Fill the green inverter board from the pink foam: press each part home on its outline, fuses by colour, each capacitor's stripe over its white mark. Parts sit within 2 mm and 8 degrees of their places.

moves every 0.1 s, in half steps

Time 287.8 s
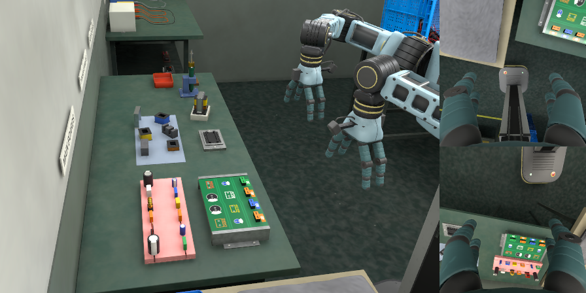C531 R570631534500600500539500408112t519434631i519566631m481566631r481434631e607587600 L582624447500600500461500592112t519566631i519434631m481434631r481566631e636580394

R502498498 L504500498t500499500i500501500m500501500r500499500
L504500494t500488500i500512500m500512500r500488500
L507500486
L509498480t500489500i500511500m500511500r500489500
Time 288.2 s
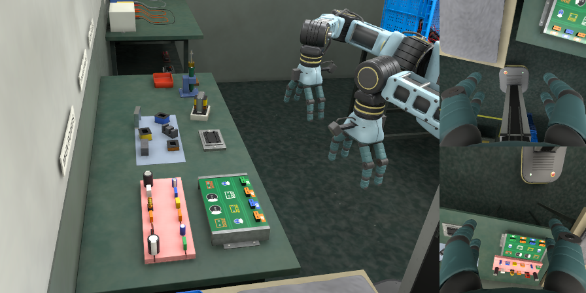C531 R569631534501600500539500408112t519434631i519566631m481566631r481434631e607587600 L582624445500600500461500592096t519555631i519444631m481444631r481556631e637580393

L509498478t500489500i500511500m500511500r500489500
L509498482t500489500i500511500m500511500r500489500
R504498500 Lt500489500i500511500m500511500r500489500
Lt500489500i500511500m500511500r500489500
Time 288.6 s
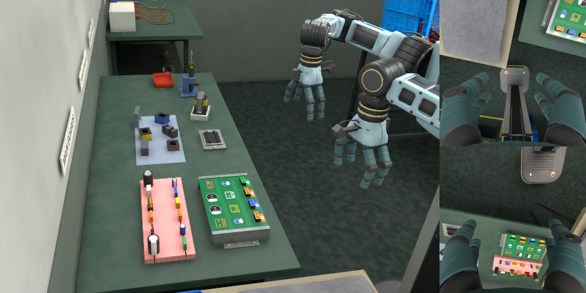C531 R570630534501600500539500408112t519434631i519566631m481566631r481434631e607587600 L583624443500600500461500592072t519543631i519455631m481455631r481545631e638581391

Lt500489500i500511500m500511500r500489500
Lt500489500i500511500m500511500r500489500
Lt500488500i500511500m500511500r500489500
Lt500488500i500512500m500512500r500488500
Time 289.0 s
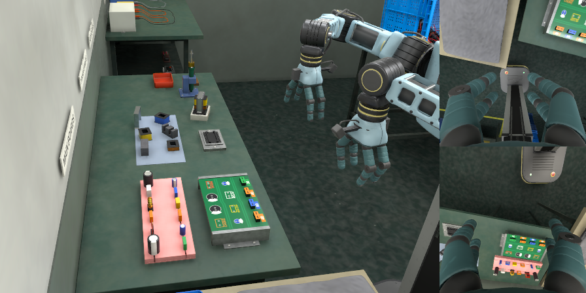C531 R570630534501600500539500408112t519434631i519566631m481566631r481434631e607587600 L583624443500600500461500592046t519529632i519467632m481467632r481533632e638581391

Lt500488500i500512500m500512500r500488500
L506498498t500494499i500511499m500511499r500489499
Lt500496499i500506499m500506499r500494499
Lt500498499
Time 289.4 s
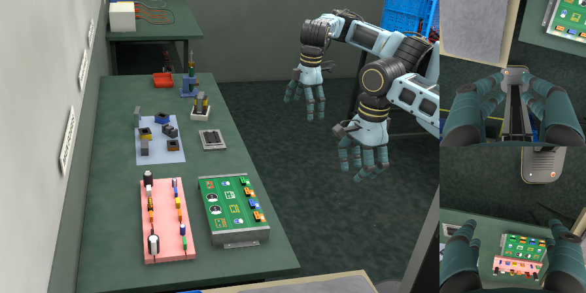C531 R570630534501600500539500408112t519434631i519566631m481566631r481434631e607587600 L583624443500600500461500592026t519520631i519478631m481478631r481522631e638580391

Lt500494499i500507498m500507498r500493498
Lt500501500i500501500m500501500r500499500
Lt500496499i500508498m500508498r500492498
Lt500502501i500499501m500499501r500501501 B500499498
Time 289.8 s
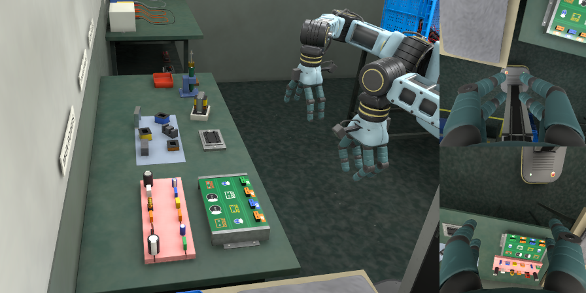C531 R570630534501600500539500408112t519434631i519566631m481566631r481434631e607587600 L583624443500600500461500592019t519517630i519483630m481483630r481517630e638580391

B499494488
B498487471
L502498504 B497480454
B496475445
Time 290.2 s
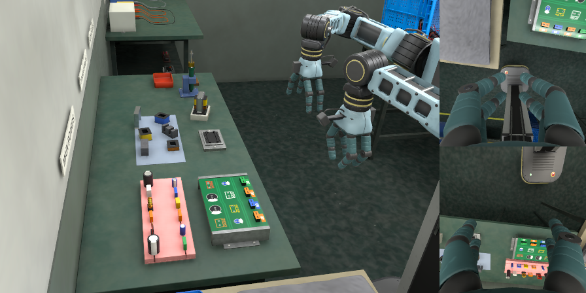C531 R573630551500600500530500405112t519434631i519566631m481566631r481434631e614587610 L577624458500600500471500596022t519519631i519481631m481481631r481519631e629580399

B496475445
B497479455
B498487471
B500495489
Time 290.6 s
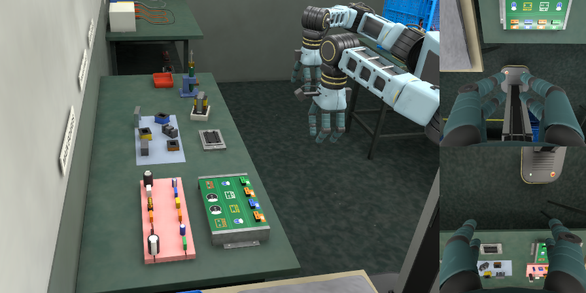C531 R578631574501600499518499402112t519434631i519566631m481566631r481434631e628587628 L572624481500600499482501598022t519519631i519481631m481481631r481519631e615580416

B504496499
B511491502
B518483501
B525477500
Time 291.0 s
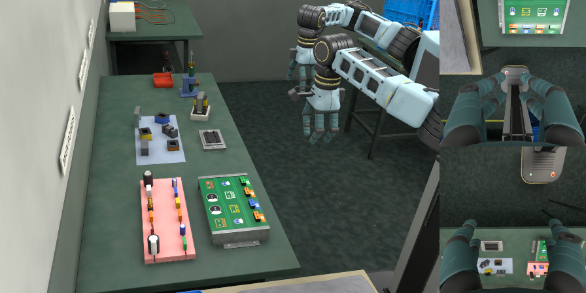C531 R572630574500600500519500402112t519434631i519566631m481566631r481434631e623587631 L566624482500600500482500598022t519519631i519481631m481481631r481519631e610581420

B531471499
R499502504 B536465500
B540461500
B544459500
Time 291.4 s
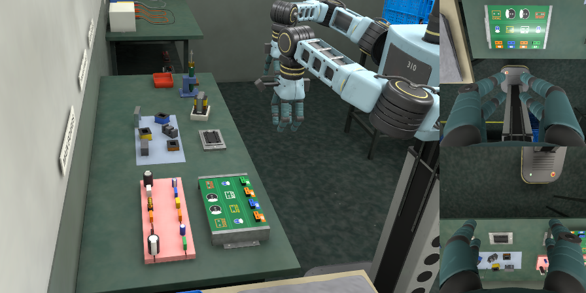C531 R553630588500600500519500402112t519434631i519566631m481566631r481434631e606587642 L546624496500600500482500598022t519519631i519481631m481481631r481519631e592581432

B547456500
B549454501
B549453501
B549453500
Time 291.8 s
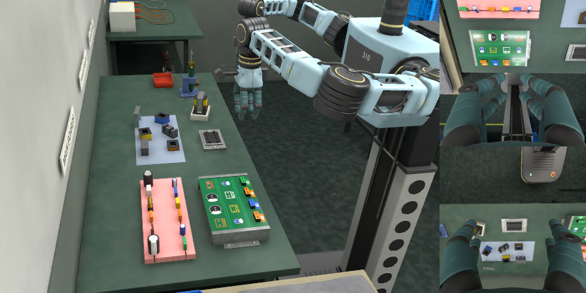C531 R527631604501600500519500402112t519434631i519566631m481566631r481434631e581587658 L521624512500600500482500598022t519519631i519481631m481481631r481519631e567581447

B548454500
B547456500
B544459500
B540462500
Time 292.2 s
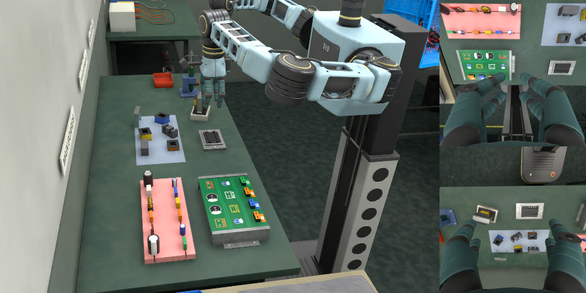C531 R504631619501600500519500402112t519434631i519566631m481566631r481434631e558587673 L498624527500600500482500598022t519519631i519481631m481481631r481519631e544580462

B535467500
B529472500
B523478500
B517484500
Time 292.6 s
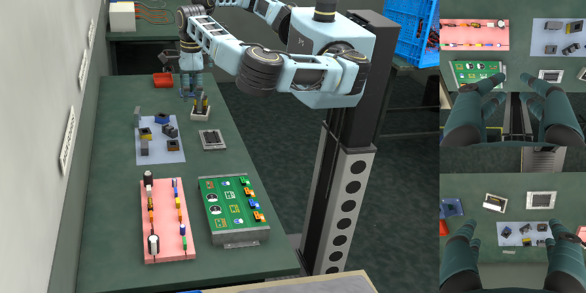C531 R490631628501600500519500402112t519434631i519566631m481566631r481434631e542587684 L484624536500600500482500598022t519519631i519481631m481481631r481519631e529580472

B510490500
hold
hold
hold
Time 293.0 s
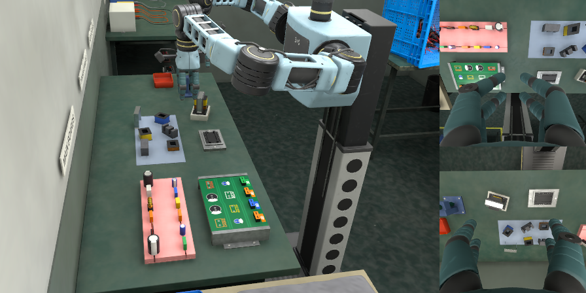C531 R489630629500600500519500402112t519434631i519566631m481566631r481434631e539587686 L483624537500600500482500598022t519519631i519481631m481481631r481519631e526580474

E510503
E534510
E567520
E599529
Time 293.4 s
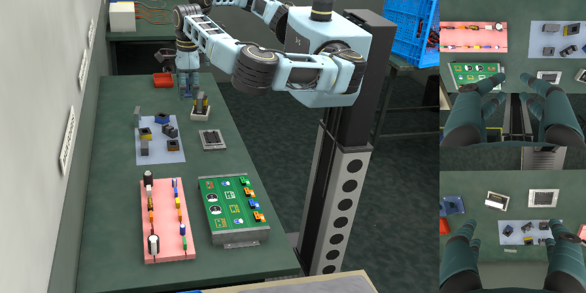C531 R489631629501600500519500402112t519434631i519566631m481566631r481434631e539587685 L482624537500600500482500598022t519519631i519481631m481481631r481519631e525581475

E619536
E625537
E613534
E585525
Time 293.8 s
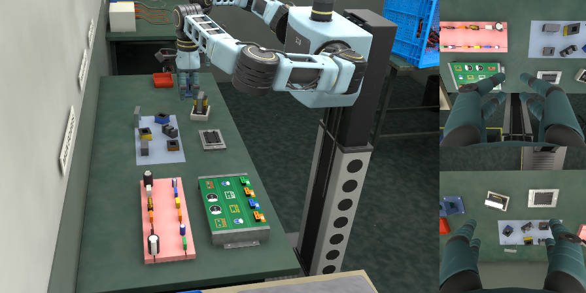C531 R489630629500600500519500402112t519434631i519566631m481566631r481434631e539587685 L483624537500600500482500598022t519519631i519481631m481481631r481519631e525580474

E550515
hold
hold
hold
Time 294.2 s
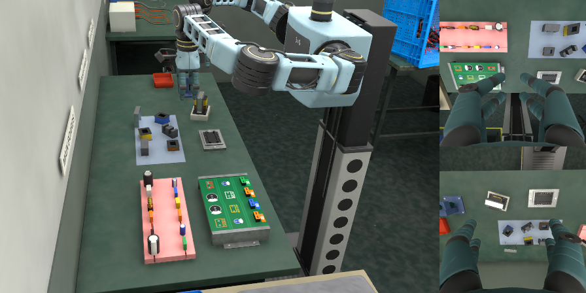C531 R489631629501600500519500402112t519434631i519566631m481566631r481434631e539587685 L483624537500600500482500598022t519519631i519481631m481481631r481519631e525580474

hold
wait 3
L499502494502504501500
L494508485503510500500
L484518471507520500500
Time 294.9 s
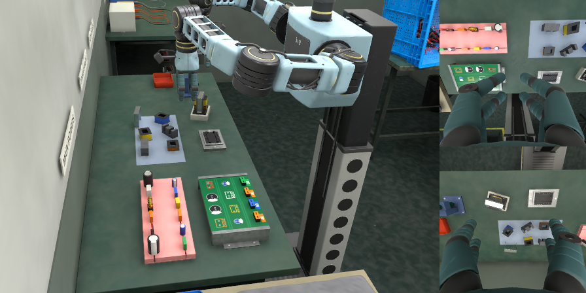C531 R489631629501600500519500402112t519434631i519566631m481566631r481434631e539587685 L482625536500600501485499599022t519519631i519481631m481481631r481519631e526581474

L476528455510530500500
L469540437512540501500
L465552419512550504500e522550457
L464564401512558507500e531556448
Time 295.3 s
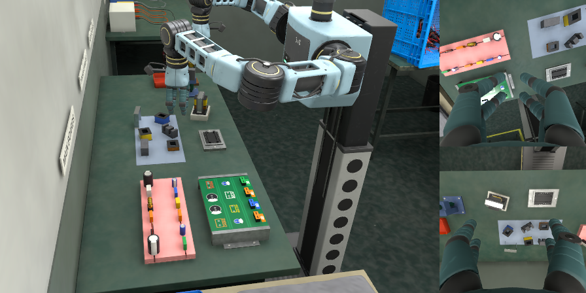C531 R489631629501600500519500402112t519434631i519566631m481566631r481434631e539587685 L476632525501600508511492599022t519519631i519481631m481481631r481519631e529587468

L467576383511564508500e542558444
L474586368509568512500e546556445
L484594354505572514500e557558443
L498602342500574513500e563550445
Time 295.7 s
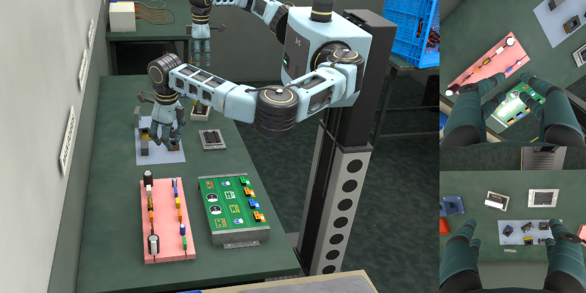C531 R489630629500600500519500402112t519434631i519566631m481566631r481434631e539587685 L471648501499599514551489585022t519519631i519481631m481481631r481519631e537597457

L514604334495576514500e565544449
L528602332492574511500e570536453
L540594335488572509500e571530458
L550584345485568506500e566524465
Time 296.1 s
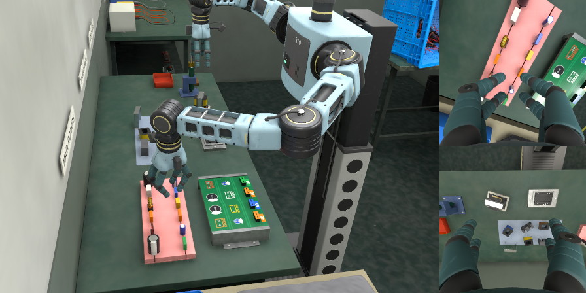C531 R489630629501600500519500402112t519434631i519566631m481566631r481434631e539587686 L476666472498599510583496555022t519519631i519481631m481481631r481519631e549604448

L555572359485562504500e562520471
L556560377486554502500e552514477
L551546398488546499500e542510484
L542532424490534497500
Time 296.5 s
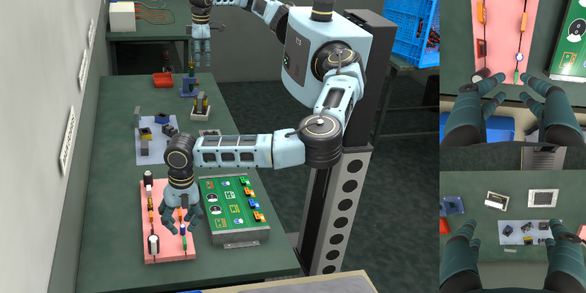C531 R489630629500600500519500402112t519434631i519566631m481566631r481434631e539587685 L485677450499600503597500526022t519519631i519481631m481481631r481519631e560607444

L529520452491522498500
L515508476496512499500
L508502493
hold
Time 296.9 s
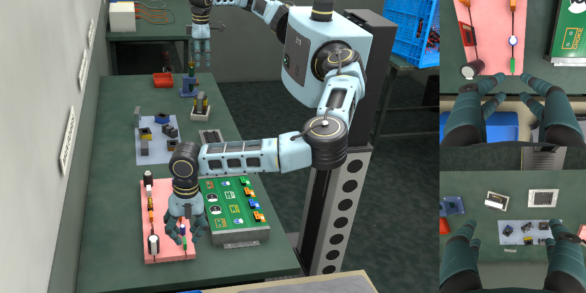C531 R489630629501600500519500402112t519434631i519566631m481566631r481434631e539587685 L487678446500600500598500518022t519519631i519481631m481481631r481519631e562607443

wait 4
L499498504
hold
hold
hold
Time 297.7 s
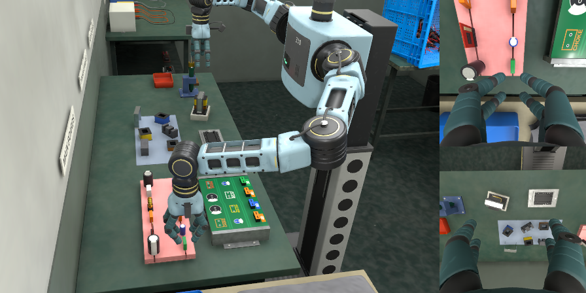C531 R489630629501600500519500402112t519434631i519566631m481566631r481434631e539587685 L487678446500600500598500519022t519519631i519481631m481481631r481519631e562607443

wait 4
L502506504
L501512506
L501524506
L501534506499498502500
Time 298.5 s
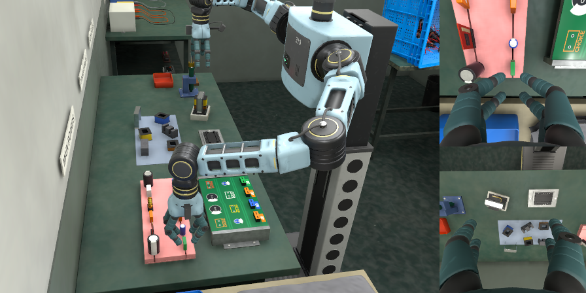C531 R489630629500600500519500402112t519434631i519566631m481566631r481434631e539587685 L487680447500600500598500519022t519519631i519481631m481481631r481519631e562608443

L502540504
L503540502
L502532501
L500524500
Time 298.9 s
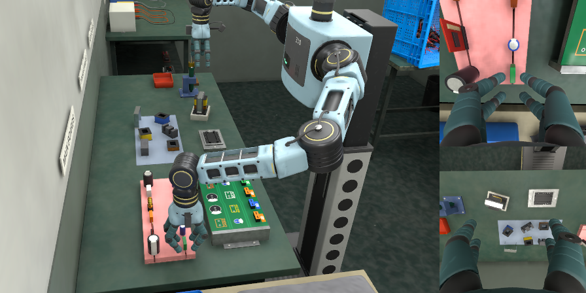C531 R489630629500600500519500402112t519434631i519566631m481566631r481434631e539587685 L487687447500600500598500519022t519519631i519481631m481481631r481519631e561610444

hold
hold
L503500500
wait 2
L502502501t500495500i500505500m500505500r500495500
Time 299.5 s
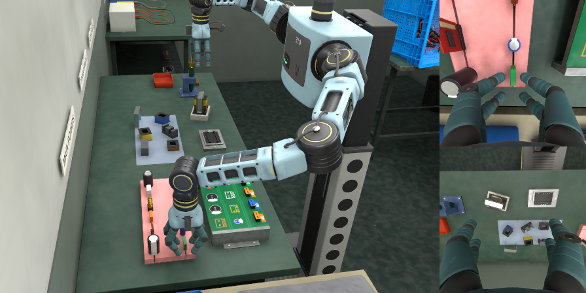C531 R489630629500600500519500402112t519434631i519566631m481566631r481434631e539587685 L487689447500600500598500519022t519519631i519481631m481481631r481519631e560611445

L503506500
L503506500t500495500i500505500m500505500r500495500
L503504500t500495500i500505500m500505500r500495500
Lt500495500i500505500m500505500r500495500
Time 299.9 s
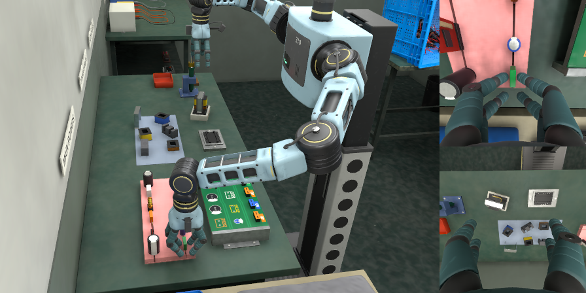C531 R489630629501600500519500402112t519434631i519566631m481566631r481434631e539587685 L487690447500600500598500519011t519513631i519486631m481486631r481514631e560611445

L502500501t500495500i500505500m500505500r500495500
Lt500494500i500505500m500505500r500495500
Lt500500499i500500499m500505500r500495500
Li500500499m500505500r500495500
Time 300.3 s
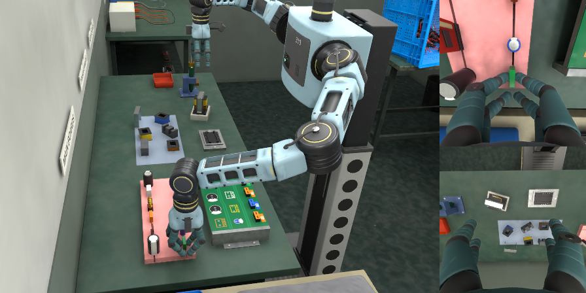C531 R489630629500600500519500402112t519434631i519566631m481566631r481434631e539587685 L487690447500600500598500519006t519510632i519488632m481492631r481509631e560611445

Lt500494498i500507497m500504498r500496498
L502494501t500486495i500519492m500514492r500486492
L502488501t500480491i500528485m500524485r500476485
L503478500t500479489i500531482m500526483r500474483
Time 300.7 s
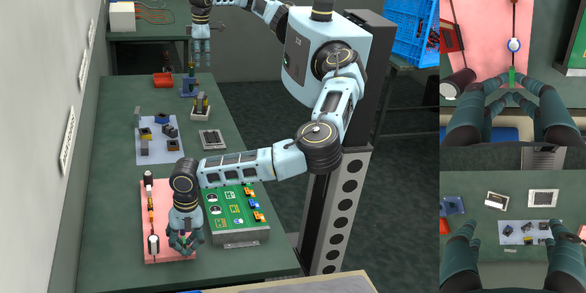C531 R489630629501600500519500402112t519434631i519566631m481566631r481434631e539587685 L487690447500600500598500519003t519508631i519489631m481495630r481505630e560611445

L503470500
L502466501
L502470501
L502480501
